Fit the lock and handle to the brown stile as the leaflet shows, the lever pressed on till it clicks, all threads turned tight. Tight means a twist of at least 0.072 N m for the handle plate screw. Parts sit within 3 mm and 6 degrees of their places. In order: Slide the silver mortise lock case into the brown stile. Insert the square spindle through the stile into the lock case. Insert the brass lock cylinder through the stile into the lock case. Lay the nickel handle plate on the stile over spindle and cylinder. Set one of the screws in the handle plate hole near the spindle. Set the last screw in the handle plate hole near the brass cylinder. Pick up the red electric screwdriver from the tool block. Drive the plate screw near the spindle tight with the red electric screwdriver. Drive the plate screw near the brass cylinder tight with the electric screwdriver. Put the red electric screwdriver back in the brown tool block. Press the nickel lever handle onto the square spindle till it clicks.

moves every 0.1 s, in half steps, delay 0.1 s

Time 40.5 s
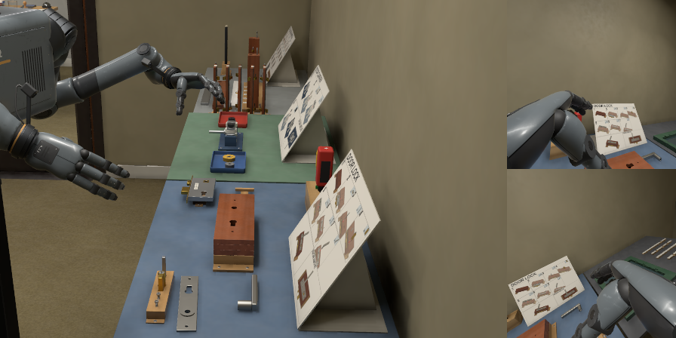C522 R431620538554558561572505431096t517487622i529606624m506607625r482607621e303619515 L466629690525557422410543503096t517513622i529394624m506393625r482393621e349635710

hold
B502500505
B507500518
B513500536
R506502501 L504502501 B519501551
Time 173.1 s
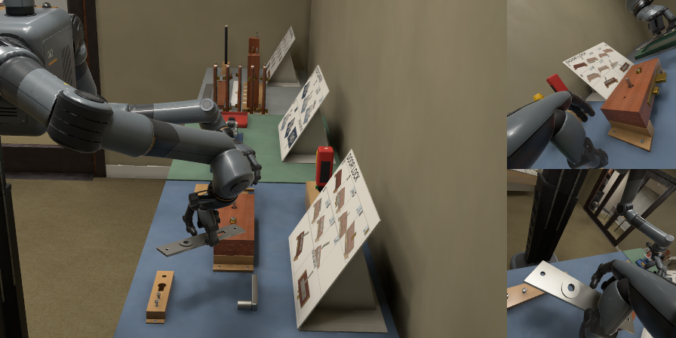C522 R477676579500600499455501589022t517520608i526571609m506545563r487542557e429587512 L498687691517593468426534558064t517494624i527413625m506413624r487460567e386644710

R509496539500536500500
R510496540500536500500
R509498541501538498500
R510498540499538497500
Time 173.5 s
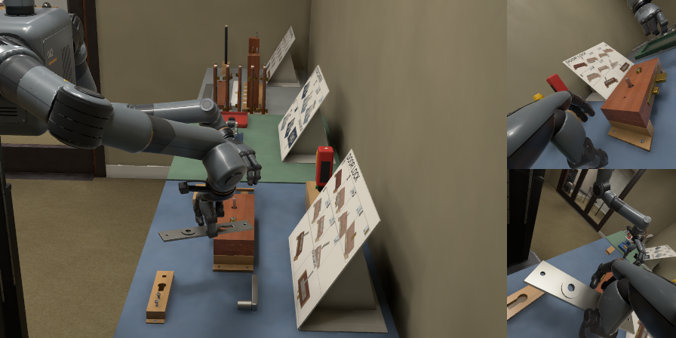C522 R480675588500600498482501598022t517520608i526571609m506545563r487542557e430586513 L498687691517593468426534558064t517494624i527413625m506413624r487460567e386644710

R509500539498536499500
R510500540500536500500e514488512
R509500541501536498500
R509498541499536497500
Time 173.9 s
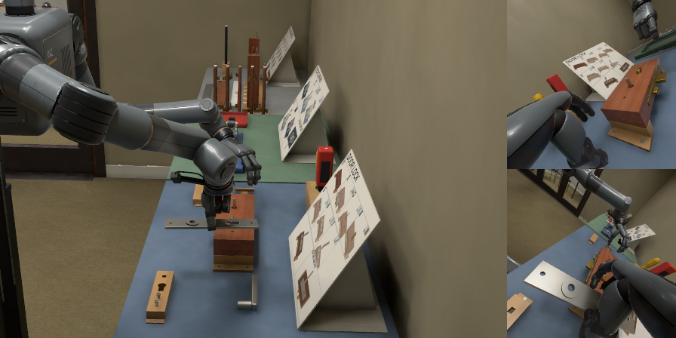C522 R483675598499600498514502599022t517520608i526571609m506545563r487542557e433583515 L498687691517593468426534558064t517494624i527413625m506413624r487460567e386644710

R508498541498536499500
R508498541501536498500
R509498541501536498500
R509498541501536498500
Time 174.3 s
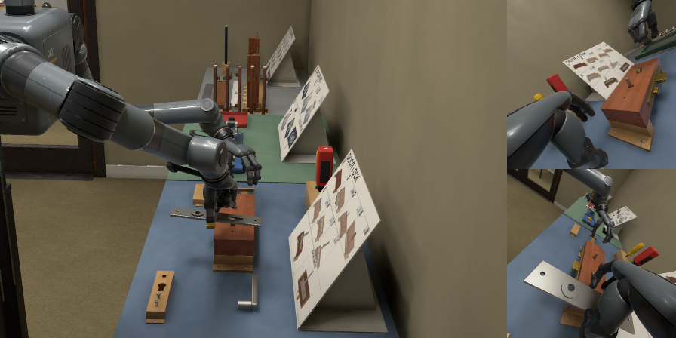C522 R484675606499600497538503593022t517520608i526571609m506545563r487542557e434587517 L498687691517593468426534558064t517494624i527413625m506413624r487460567e386644710

R510500540499538497500
R512500541498538499500
R512500541498536499500
R510500540499536497500
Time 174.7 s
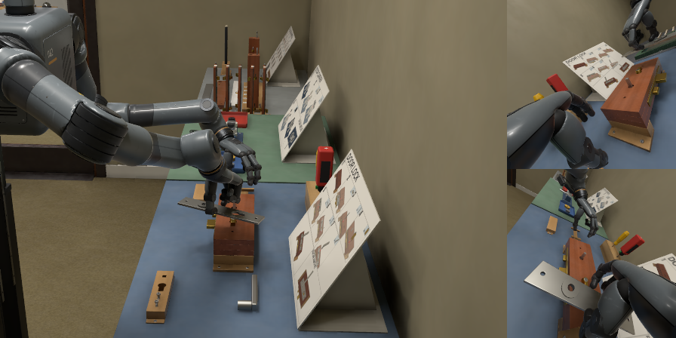C522 R487675615498600497562504578022t517520608i526571609m506545563r487542557e435599522 L498687691517593468426534558064t517494624i527413625m506413624r487460567e386644710

R510500540499538497500e509542534
R510498540498538499500
R509498537498536499500
R508498536499536497500
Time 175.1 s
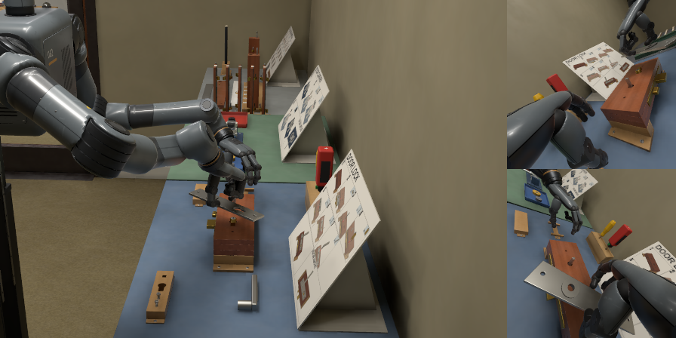C522 R489675625497600497584504555022t517520608i526571609m506545563r487542557e437608530 L498687691517593468426534558064t517494624i527413625m506413624r487460567e386644710

R507500533499536497500
R508498532500536500500t503511497r500501500
R508498527500536500500
R507500524498536499500e510516549
